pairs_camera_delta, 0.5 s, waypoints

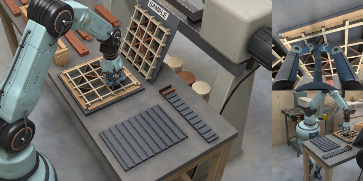R -97 -34 1494, 3 70 71, -97 -14 18, 1, tips 0 -11 146, 5 5 145, -5 5 144. Base. Camera 1092, -1 -70 -71

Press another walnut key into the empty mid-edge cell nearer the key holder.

position x=+0 y=+9 z=+8 rotation rx=+0.0 ry=+0.1 rz=-0.2 grip=+27 thumb thumb_x=+0 thumb_y=+26 thumb_z=-17 index index_x=-26 index_y=-18 index_z=-25 middle middle_x=+27 middle_y=-18 middle_z=-25 | base forward=+0 left=+0 turn_left=+0.0
